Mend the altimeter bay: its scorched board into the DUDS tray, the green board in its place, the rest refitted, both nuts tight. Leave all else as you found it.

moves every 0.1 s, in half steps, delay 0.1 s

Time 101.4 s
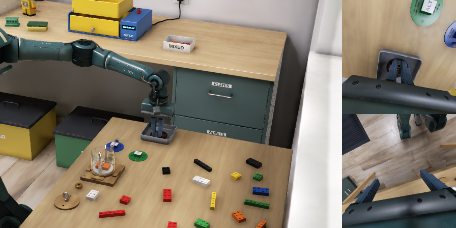C527 R369696525500600500542500591110e309653480 L496728653500600500403500525012e426664683

L478470454
L465486428e502486496
L456498410
L452506405
L453510404
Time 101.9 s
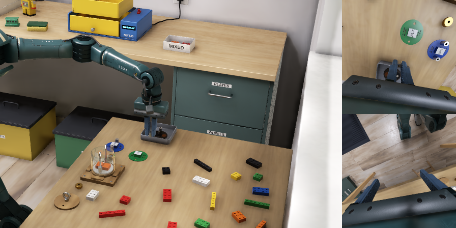C527 R369696524500600500542500591110e309654480 L488723636500600500403500525012e427662681

L456514410500502500500
L466514430
L478514454
L490510478498500501500
hold
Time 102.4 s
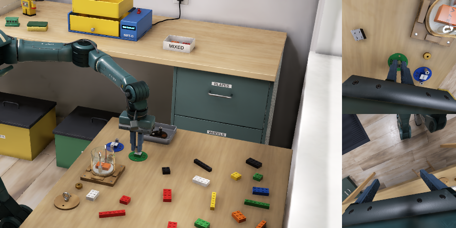C527 R369696525500600500542500591110e309654480 L479727618500600500403500526012e429663674

hold
hold
L500510500
L502520499
L502526499
L503522500
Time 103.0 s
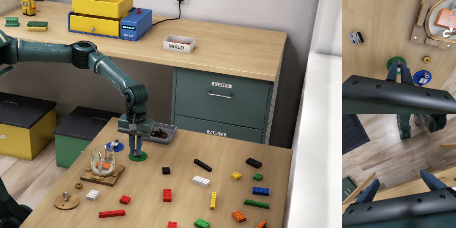C527 R369696525500600500542500591110e309654480 L479730617500600500403500526012e429665673

L501518502
L500514500
hold
hold
L500504500500502500510
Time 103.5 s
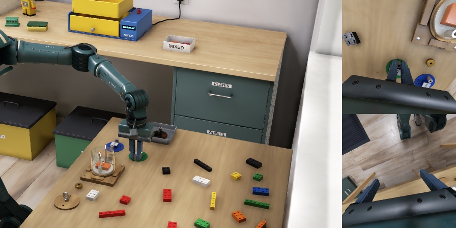C527 R369696525500600500542500591110e309654480 L479733618500600500403500526012e429666673

L500504500500502500507
L500504500500500500500
hold
L500490500
L500478500
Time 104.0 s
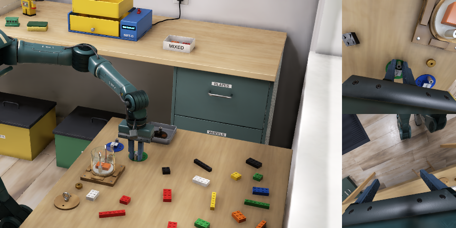C527 R369696525500600500542500591110e309654480 L479733617500600500404500527019e429666673

L507466515
L517464543
L531468573500498500503
L542478597
L548486610
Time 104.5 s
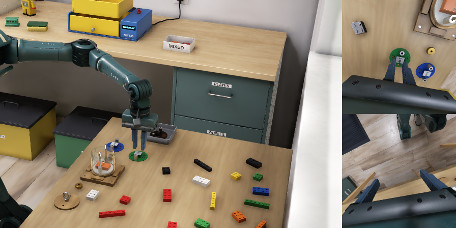C527 R369696525500600500542500591110e309654480 L483725628500600500403500526022e427663680

L549490615
L548494613
L546498612
L540508594502498499500
L527522565
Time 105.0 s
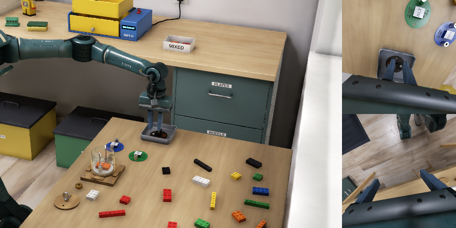C527 R369696525500600500542500591110e309654480 L496723658500600500403500526022e426663686

L515524534
hold
L501502502500500500500
hold
hold
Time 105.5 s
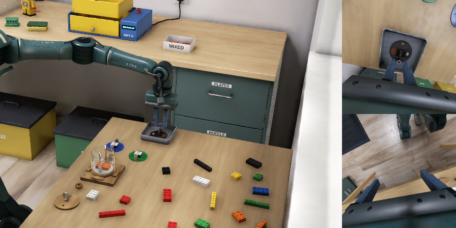C527 R369696525500600500542500591110e309654480 L499727665500600500403500525022e426664685

hold
hold
hold
L502500499
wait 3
L499510498
L499520498
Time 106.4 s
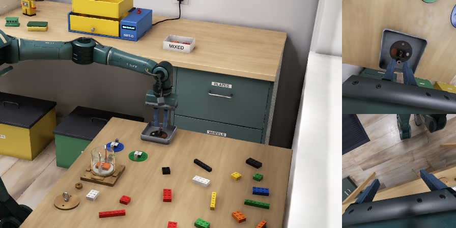C527 R369696525500600500542500591110e309654480 L499727665500600500403500525022e426665684

L500524500
L500522500
hold
hold
L500500500
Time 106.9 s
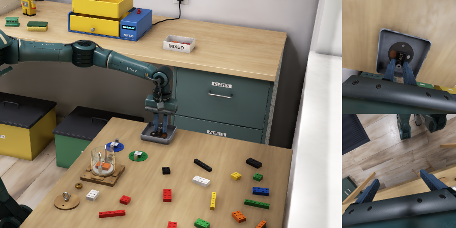C527 R369696525500600500542500591110e309654480 L499732665500600500403500525022e426667683

L500500500500500500494
hold
L500500500500500500494
hold
L500500500500500500496
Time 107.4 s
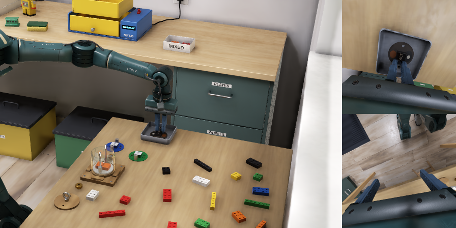C527 R369696525500600500542500591110e309654480 L499732664500600500403500525012e426667683

hold
L500500500500500500496
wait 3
L500488500
L497476497
L488468476
L477468449e500476510
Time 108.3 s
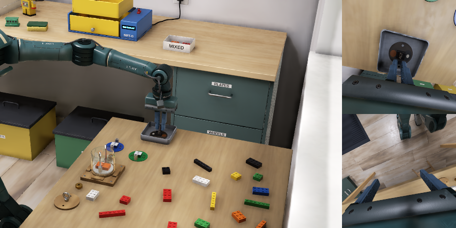C527 R369696525500600500542500591110e309654480 L498728663500600500403500525012e426665685

L462476418
L451486395500502500500
L447498386
L446504389
L458514413
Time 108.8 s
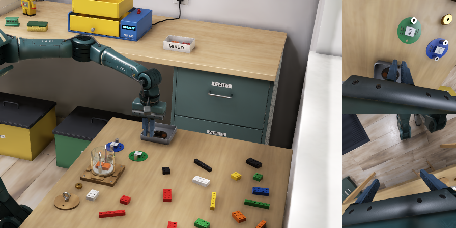C527 R369696524500600500542500591110e309654480 L486725637501600501403500526012e427662683

L474522442498502501500
L487518472
hold
hold
hold
hold
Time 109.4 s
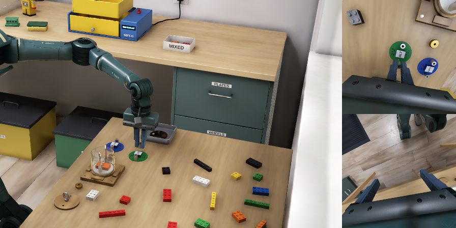C527 R369696525500600500542500591110e309654480 L482728629500600500404500527012e427663680

hold
L500500503
hold
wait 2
L502516499
L502530499
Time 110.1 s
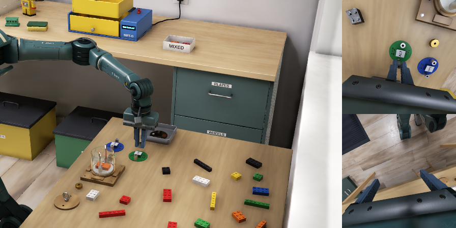C527 R369696525500600500542500591110e309654480 L482729629500600500404500527012e427664680

L502528499
L502516499
L499508498
hold
hold
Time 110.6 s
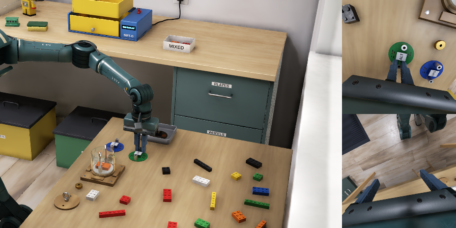C527 R369696525500600500542500591110e309654480 L482733629500600500404500527012e427666679

L500502500
L500502500500500500510
L500502500500500500507
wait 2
L500496500
L500484500
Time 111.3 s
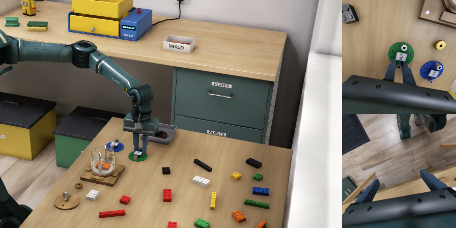C527 R369696525500600500542500591110e309654480 L482733629500600500404500527019e427666679

L500470497500500500516
L496468485
L491474473
L492490471
L494504479
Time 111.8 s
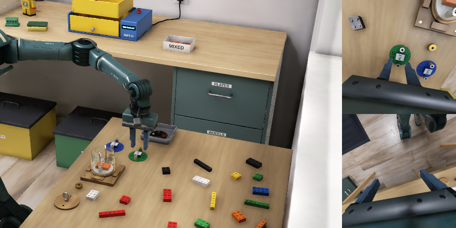C527 R369696524500600500542500591110e309654480 L481727624500600500404500527035e428663677

L497508490
hold
hold
hold
L500512500
L500524500500498500500
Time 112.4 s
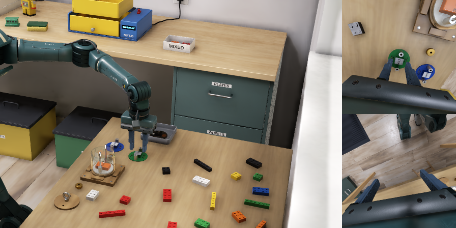C527 R369696525500600500542500591110e309654480 L481728623500600500404500527035e428664676

L498528501
L500524500
L500516500
hold
hold
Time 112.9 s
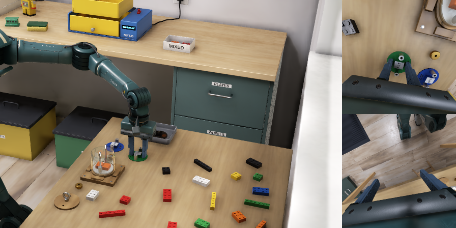C527 R369696525500600500542500591110e309654480 L481734623500600500403500526035e428666676

L500500500500500500492
hold
hold
L500500500500500500492
hold
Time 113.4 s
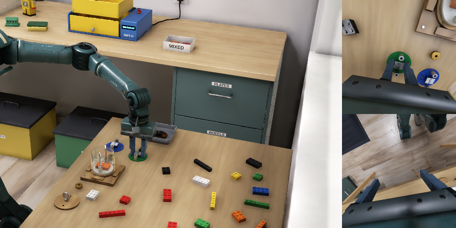C527 R369696525500600500542500591110e309654480 L481734623500600500403500526024e428666676

hold
L500500500500500500492
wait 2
L500488500
L499474498
L491454492
L482440481
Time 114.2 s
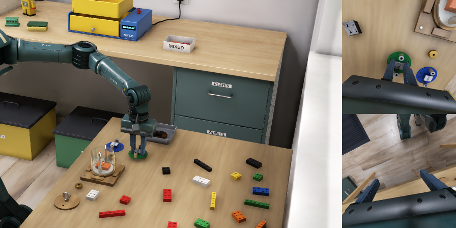C527 R369696525500600500542500591110e309654480 L480729622500600500403500526023e428664677

L471432467
L462430459
L457432453
L454434450
L453440448500498500500
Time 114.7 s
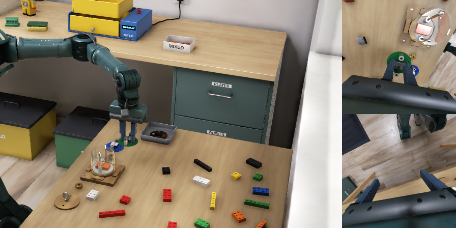C527 R369696525500600500542500591110e309654480 L470710611500600500403500526023e428656675

L452444446e501466476
L449448443
L446454443
L453474451
L464492462
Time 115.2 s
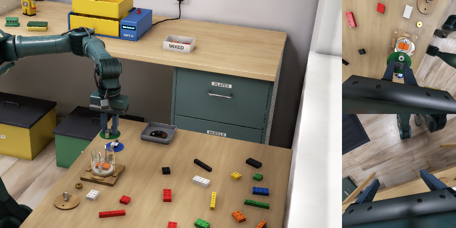C527 R369696524500600500542500591110e309654480 L457698597500600500403500525023e429650667

L480502478
hold
hold
hold
L502522499
L502544499
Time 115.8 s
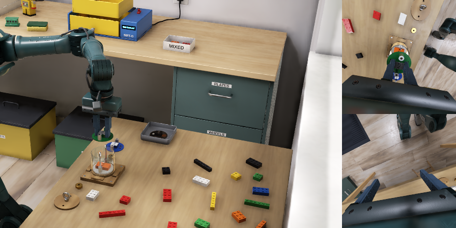C527 R369696525500600500542500591110e309654480 L454699594500600500403500525023e429650665

L500552500
L500542500
L500532500
L500524500
L500518500
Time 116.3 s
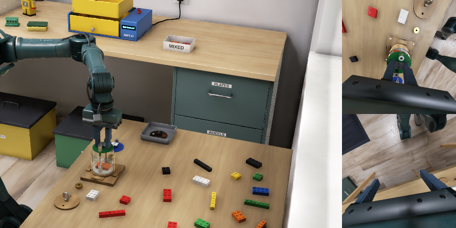C527 R369696525500600500542500591110e309654480 L454710594500600500403500525023e429655666

L500514500
L500512500
L500512500
hold
hold
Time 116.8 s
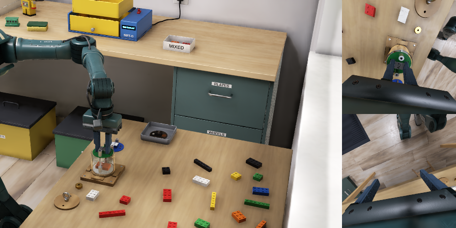C527 R369696525500600500542500591110e309654480 L454713594500600500403500525023e430657666

hold
L500516500
L500532500
L498542501
L500538500
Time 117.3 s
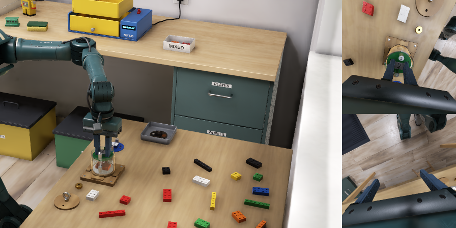C527 R369696525500600500542500591110e309654480 L454718594500600500403500525023e430659665

L500528500
L500516500
hold
hold
hold
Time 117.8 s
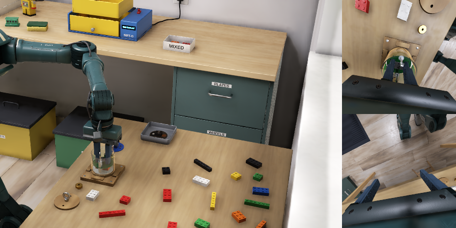C527 R369696525500600500542500591110e309654480 L454723594500600500403500525023e430661665

L500504500500498500510
L500504500500498500509
L500502500
hold
L500494500
L500478500
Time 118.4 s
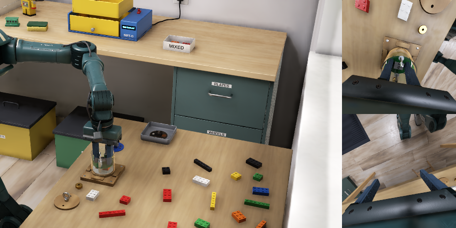C527 R369696525500600500542500591110e309654480 L454723594500600500403500524032e430661665

L500462500
L500450500
L501442502
L501438504
L504448520500500500503
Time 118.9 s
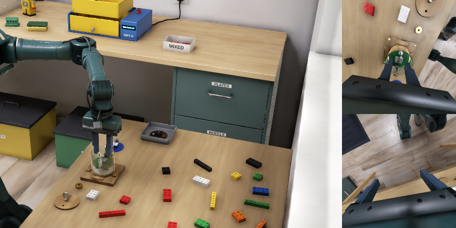C527 R369696525500600500542500591110e309654480 L454711595500600500403500524032e429655666

L506474546
L508504573
L510528592
L512544601
L510554602e475516584
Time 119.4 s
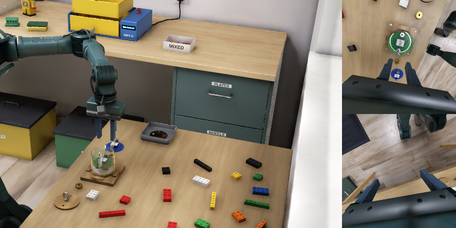C527 R369696525500600500542500591110e309654480 L456710611501600500403501524035e426657684

L509558598
L510560592
L509556575
L506548552
L501532527
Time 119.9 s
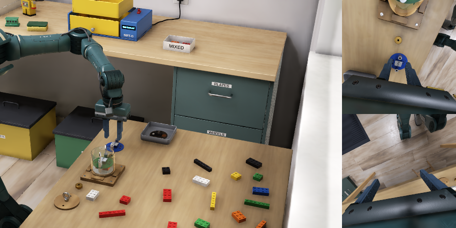C527 R369696525500600500542500591110e309653480 L459725634500600500403500524035e420661700

L502514512
hold
L500500500
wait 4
L500500497
hold
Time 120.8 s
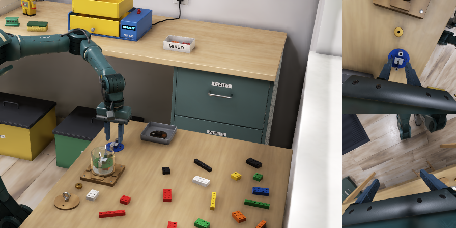C527 R369696525500600500542500591110e309653480 L459728637500600500403500524035e419662700

hold
hold
L500510500
L500522500498500501500
L500528500
L502524499500502500500
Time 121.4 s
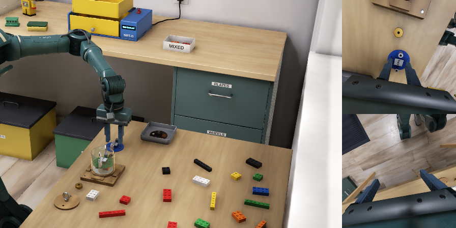C527 R369696525500600500542500591110e309653480 L459732637500600500403500524035e419663700

L502516499
hold
hold
L500498500500500500492
hold
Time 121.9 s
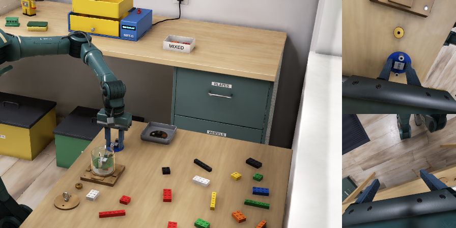C527 R369696525500600500542500591110e309653480 L459734636500600500403500525035e420664699

hold
L500500500500500500492
hold
L500500500500500500492
hold
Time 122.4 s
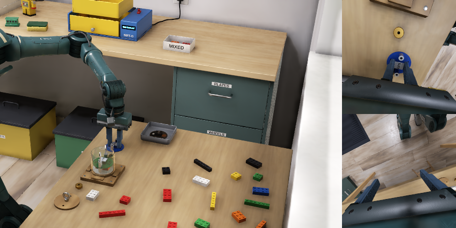C527 R369696525500600500542500591110e309653480 L459733636500600500403500525023e420664699

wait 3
L500488500
L500476497
L499460486
L496450473
L495444455
L494442445
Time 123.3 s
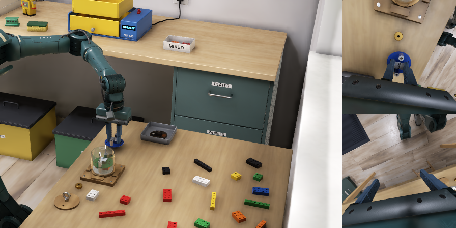C527 R369696525500600500542500591110e309653480 L459724632500600500403500525023e421661697

Re500500500 L494444438e520474455
L493446437
L491448435
L491450435
L492450432
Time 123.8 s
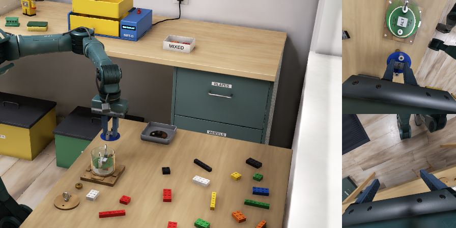C527 R369696525500600500542500591110e309653480 L457710616500600500403500525023e426655684

L493452431
L492456429
L493460431
L493476444
L496492460
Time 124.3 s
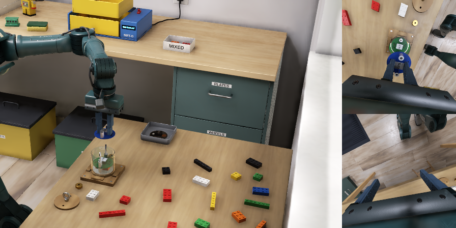C527 R369696524500600500542500591110e309653480 L455698598500600500403500525023e429650667

L498500481
hold
L500500500
hold
hold
L500524500
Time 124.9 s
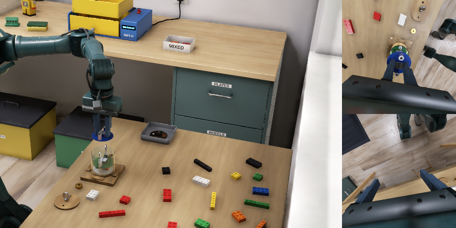C527 R369696525500600500542500591110e309653480 L454698594500600500403500525023e429650665

L500546500
L500552500500498500500
L500544500
L500532500
L500524500
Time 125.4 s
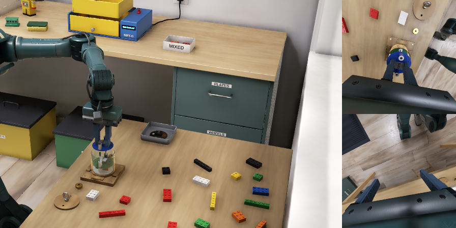C527 R369696525500600500542500591110e309653480 L454708594500600500403500524023e429655665

L500518500
L498514501
L498512501
L500512500
hold
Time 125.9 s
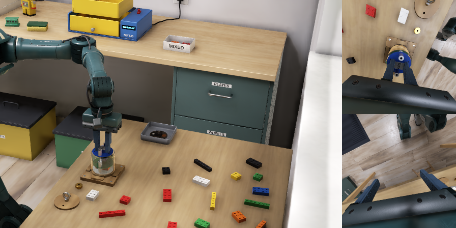C527 R369696525500600500542500591110e309653480 L454713594500600500403500524023e430657666

hold
hold
L500512500
L500526500
L500526500
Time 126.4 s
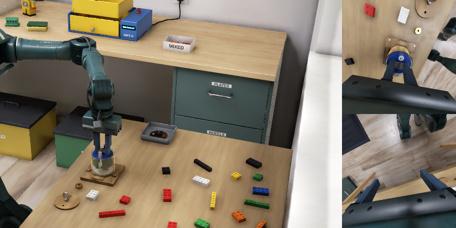C527 R369696525500600500542500591110e309653480 L454716594500600500403500524023e430658666

L500516500
hold
hold
hold
L500502500500500500510
L500502500500500500509
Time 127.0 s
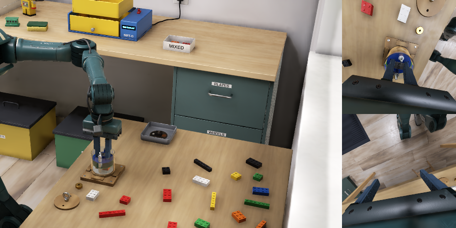C527 R369696525500600500542500591110e309653480 L454718594500600500403500524029e430659666

hold
hold
L500490500
L500474500e498478501
L499452498500492500500e500472497
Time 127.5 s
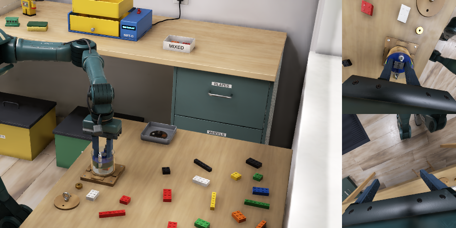C527 R369696525500600500542500591110e309654480 L454716594500600500403500524032e430658666

L497434497500474500500e499468498
L493428485500458500500
L486434473502446499500
L475456456500440500492
L465488441500434500500
